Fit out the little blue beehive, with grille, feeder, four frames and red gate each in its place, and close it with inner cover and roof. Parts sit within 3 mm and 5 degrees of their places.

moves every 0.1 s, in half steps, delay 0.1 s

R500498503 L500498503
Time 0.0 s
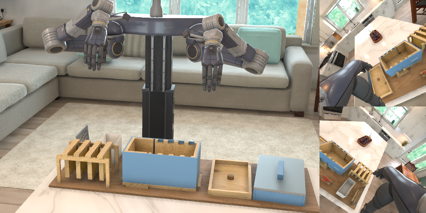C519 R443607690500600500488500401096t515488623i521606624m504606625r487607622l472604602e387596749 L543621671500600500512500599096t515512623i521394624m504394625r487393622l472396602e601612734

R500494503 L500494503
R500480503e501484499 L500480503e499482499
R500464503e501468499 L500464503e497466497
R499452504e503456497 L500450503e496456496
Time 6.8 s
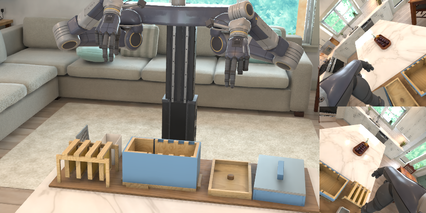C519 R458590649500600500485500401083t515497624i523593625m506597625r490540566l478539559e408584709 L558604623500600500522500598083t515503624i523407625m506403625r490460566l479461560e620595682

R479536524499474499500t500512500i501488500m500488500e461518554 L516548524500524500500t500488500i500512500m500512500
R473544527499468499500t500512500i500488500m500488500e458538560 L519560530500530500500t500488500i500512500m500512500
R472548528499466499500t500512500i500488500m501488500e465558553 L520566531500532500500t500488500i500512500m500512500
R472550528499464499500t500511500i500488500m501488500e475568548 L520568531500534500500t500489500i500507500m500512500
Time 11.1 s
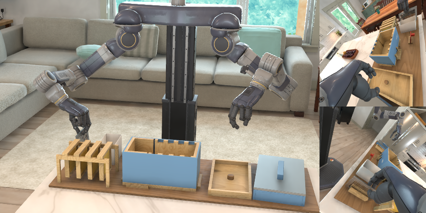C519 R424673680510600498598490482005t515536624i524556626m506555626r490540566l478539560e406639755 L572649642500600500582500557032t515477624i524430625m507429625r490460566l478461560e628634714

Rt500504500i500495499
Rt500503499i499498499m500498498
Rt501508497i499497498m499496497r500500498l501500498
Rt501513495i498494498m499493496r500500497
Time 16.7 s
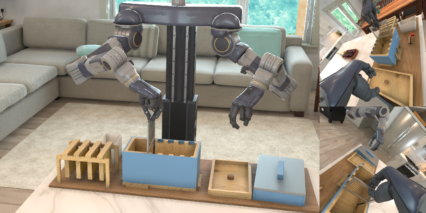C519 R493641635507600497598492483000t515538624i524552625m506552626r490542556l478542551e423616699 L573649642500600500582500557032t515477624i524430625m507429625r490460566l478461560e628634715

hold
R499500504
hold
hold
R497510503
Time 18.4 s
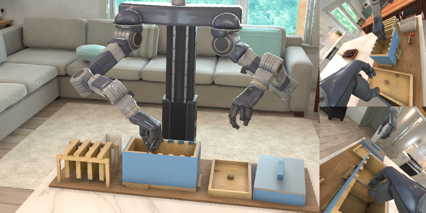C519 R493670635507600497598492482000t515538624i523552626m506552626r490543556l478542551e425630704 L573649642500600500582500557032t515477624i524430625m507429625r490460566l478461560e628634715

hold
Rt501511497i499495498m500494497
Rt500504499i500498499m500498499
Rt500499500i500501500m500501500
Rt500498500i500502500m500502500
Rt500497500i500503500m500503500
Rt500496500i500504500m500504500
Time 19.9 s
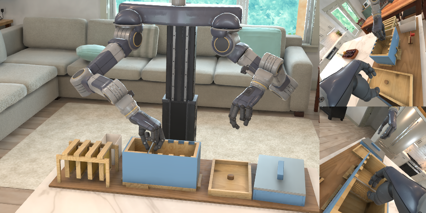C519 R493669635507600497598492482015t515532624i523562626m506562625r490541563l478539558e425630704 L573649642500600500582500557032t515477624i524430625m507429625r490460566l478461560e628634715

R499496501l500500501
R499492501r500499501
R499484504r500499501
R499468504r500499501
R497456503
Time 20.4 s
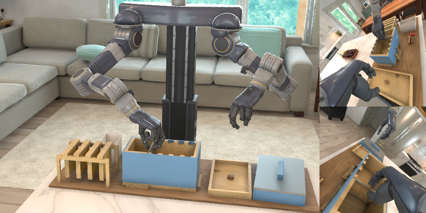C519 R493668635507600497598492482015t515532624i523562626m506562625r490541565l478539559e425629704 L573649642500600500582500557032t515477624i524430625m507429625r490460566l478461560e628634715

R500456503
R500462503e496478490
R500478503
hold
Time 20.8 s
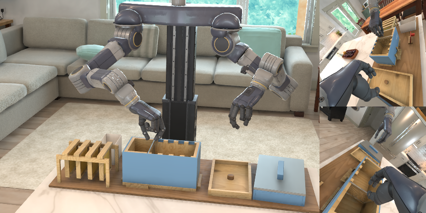C519 R493659635507600497598492482015t515532624i523562626m506562625r490540566l478539559e424625703 L573649642500600500582500557032t515477624i524430625m507429625r490460566l478461560e628634715

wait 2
Rt500495501i500507501m499497498
R497498503t500482503i498521503m499486486
Rt500468501i497534501m499480467
Rt501464498i495533497m500489460
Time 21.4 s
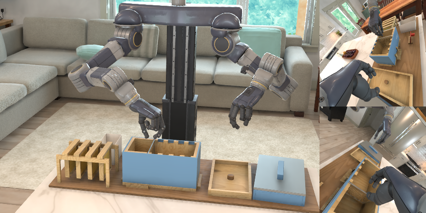C519 R493658635507600497598492482024t514525626i523572627m506556620r490540566l478539559e424624702 L573649642500600500582500557032t515477624i524430625m507429625r490460566l478461560e628634715

Rt501474496i494521495m501498469
Ri495509497m501501484
Rm500499493
hold
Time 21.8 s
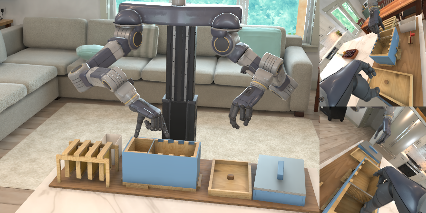C519 R493658635507600497598492482070t515489623i516603625m506544577r490540566l478539559e423624702 L573649642500600500582500557032t515477624i524430625m507429625r490460566l478461560e628634715

R499500504t500504501i500496501m500500499
R493500510500504500500t500511501i500488501
R483500517500512500500t500508501i500493501
R472500528501520501500t500506500i500495500
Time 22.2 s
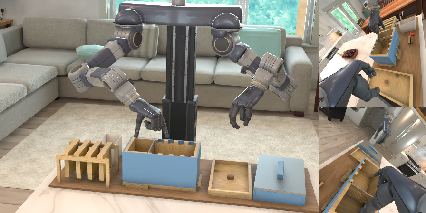C519 R493658636507600497598492481063t515493624i515598625m506544574r490540566l478539559e423625703 L573649642500600500582500557032t515477624i524430625m507429625r490460566l478461560e628634715

R462500538501526501500t500501500
R455498546501532501500t500505501i500493501m500500499r500500499
R451498550503536500500t500503500i500498500m501500500r500500501e455516565
R449500551503538500500t500505500i500496500m500500499r500500499
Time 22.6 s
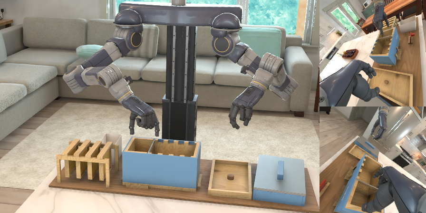C519 R485658643506600496593493463054t515499625i515592626m506544574r490540566l478539559e415629713 L573649642500600500582500557032t515477624i524430625m507429625r490460566l478461560e628634715

R451502550503538503500t500510500i500491500m500500497r500500497l501500498
R451502550503538503500t500499500i500502500m500500501r499500500l501500500
R451500550504538501500r500500501l500500501
R451500550504538501500m500500502r500500502
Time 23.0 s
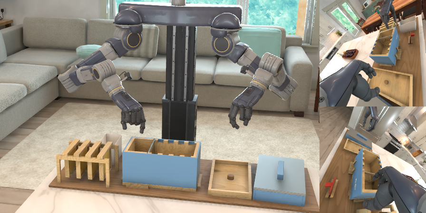C519 R475659653504600497578495438043t516507625i515586626m506544572r490540564l479539558e408633729 L573649642500600500582500557032t515477624i524430625m507429625r490460566l478461560e628634715

R451502550503538503500e486512568
R451502550503538503500t499499500
R449502551503536503500
R449506551503536503500
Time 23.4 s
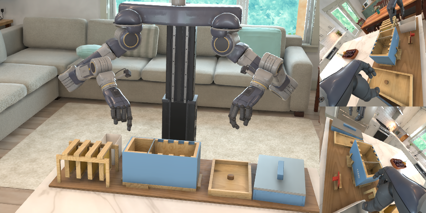C519 R464659664502600498557497418051t515501625i515592626m506544574r490540566l478539560e405637745 L573649642500600500582500557032t515477624i524430625m507429625r490460566l478461560e628634714

R452516548504536501500
R461538540503530500500e522524569
R471558530501522501500
R485554516501512501500
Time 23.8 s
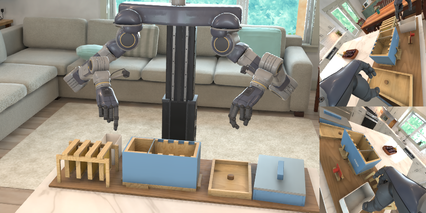C519 R454664674501600499534499406052t515501625i515592626m506544574r490540566l478539560e408642762 L573649642500600500582500557032t515477624i524430625m507429625r490460566l478461560e628634714

R496540507
R500522503
hold
hold
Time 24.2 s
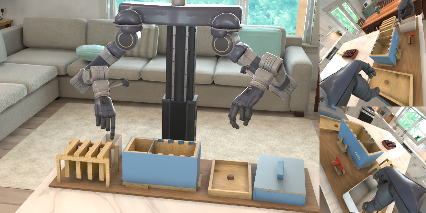C519 R452673676501600500529500404052t515501625i515592626m506544574r490540566l478539560e413646768 L573649642500600500582500557032t515477624i524430625m507429625r490460566l478461560e628634714

hold
R500512503
R500526503
R500534503
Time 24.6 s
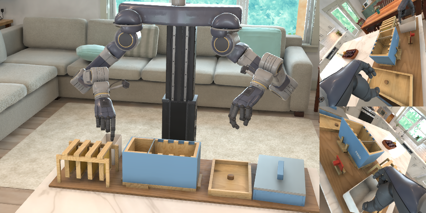C519 R452675676500600500529500404052t515501625i515592626m506544574r490540566l478539560e413646769 L573649642500600500582500557032t515477624i524430625m507429625r490460566l478461560e628634714

R500532503499498501500
R501520501
R500506503500500500500t500494500i499506500
Rt501487498i500514498
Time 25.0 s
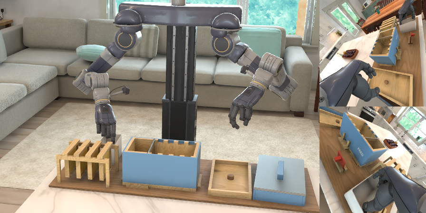C519 R452680676500600500529500404052t515501625i515593626m506544574r490540566l478539560e415648771 L573649642500600500582500557032t515477624i524430625m507429625r490460566l478461560e628634714

Ri500511498
R500496503t500490498i500509498
Rt500488497i500511496
Rt500487496i500513496
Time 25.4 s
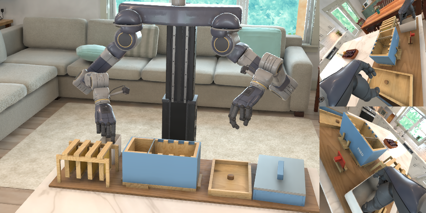C519 R452680676500600500529500404059t515496625i515597626m506544574r490540566l478539560e415648771 L573649642500600500582500557032t515477624i524430625m507429625r490460566l478461560e628634714

Rt501485495i500515495
Rt501484495i501516494
Rt501482494i501518493
Ri500520493
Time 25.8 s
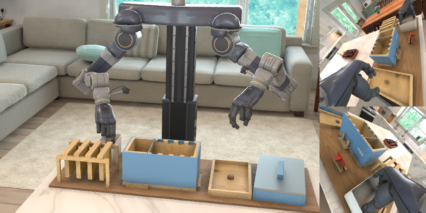C519 R452680676500600500529500404059t515496625i516596626m506544574r490540566l478539560e415648771 L573649642500600500582500557032t515477624i524430625m507429625r490460566l478461560e628634714

R500496500i500522492
R500486500i500523491
R500474503t501480494i500523490
R500454503
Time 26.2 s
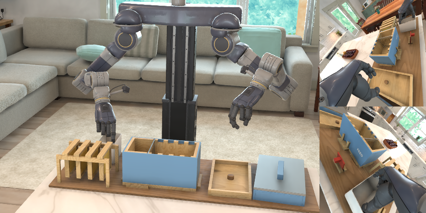C519 R452678676500600500529500404058t516498625i516598625m506544574r490540566l478539560e415647770 L573649642500600500582500557032t515477624i524430625m507429625r490460566l478461560e628634714

R501436501t501479493i500522491
R504420496t501478492i500521492
R510410487500500497500t501477492i500519493e458462434
R522412472503500494500t503476493i500518494e458454411
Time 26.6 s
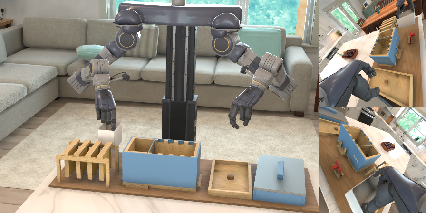C519 R453663675500600500529500404058t516498624i516599624m506544574r490540566l478539560e411644764 L573649642500600500582500557032t515477624i524430625m507429625r490460566l478461560e628634714

R534420457504500493500t502476493i500517495e469452394
R542428446504498493500t503477492i499516495e481450388
R546438439503498491500t500477491e494452393
R552454433504500490500t500477490i500517494
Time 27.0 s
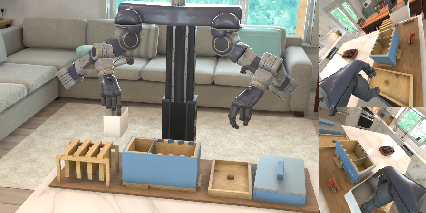C519 R460646665505600503530501405060t518495625i515595626m506544574r490540566l478539560e403634743 L572649642500600500582500557032t515477624i524430625m507429625r490460566l478461560e628634714

R556470426504500487500t499478491i500518495
R559484423504498487500i500518495
R557494425503498489500t497480492
R550500432503500491500i500518495
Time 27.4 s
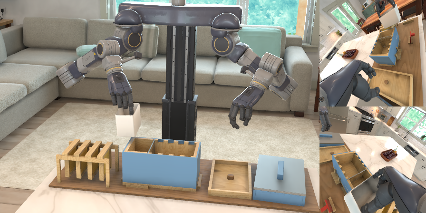C519 R473641648514599507531502405061t516493624i515593626m506544574r490540566l478539560e408626722 L573649642500600500582500557032t515477624i524430625m507429625r490460566l478461560e628634715

R542502443503500491500e529484450
R527508464
R511514483500500497500t499481493i500518495
R503510497
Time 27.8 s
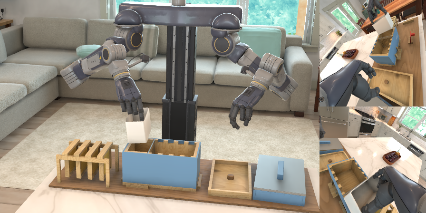C519 R481642637518598509531503405061t514493623i515593626m506544574r490540566l478539560e414623710 L573649642500600500582500557032t515477624i524430625m507429625r490460566l478461560e628634715

Rt501481493
Rt503481493
hold
Rt502482493
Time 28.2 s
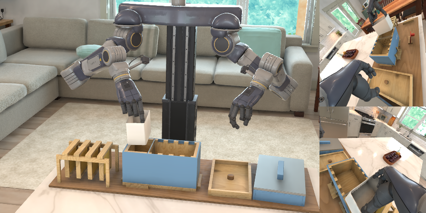C519 R481643637519598509531503405061t515493624i515593626m506544574r490540566l478539560e415624710 L573649642500600500582500557032t515477624i524430625m507429625r490460566l478461560e628634715

hold
R499498501500500497500
R497498500500502494500t501482493i501517495
R496498499499502490500
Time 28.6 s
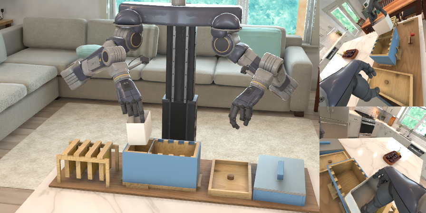C519 R482643636520597509531503405061t516493624i515593626m506544574r490540566l478539560e415624710 L573649642500600500582500557032t515477624i524430625m507429625r490460566l478461560e628634715

R496498499498502484500
R496500499500502483500t501483494
R496500499501502484500t502484494i500517496
R497504500500502489500t501484494
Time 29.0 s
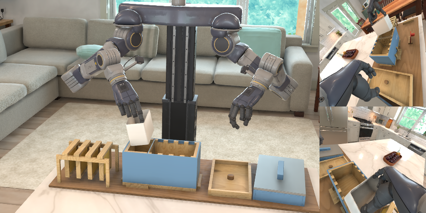C519 R481643636531595509530499405061t517492624i516592626m506544574r490540566l478539560e415628713 L573649642500600500582500557032t515477624i524430625m507429625r490460566l478461560e628634715

R499510501500500494500i500516496
R499516501t502483494
R499520501
R491516497i500515496
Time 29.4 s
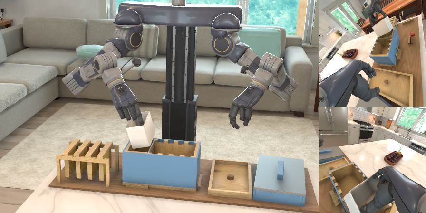C519 R481646635534593509529498404061t518492624i516592626m506544574r490540566l478539560e415631715 L573649642500600500582500557032t515477624i524430625m507429625r490460566l478461560e628634715

R482508490t501484494
R482504493494502500500i499515497
R492506506486504503500
R502508518480504506500
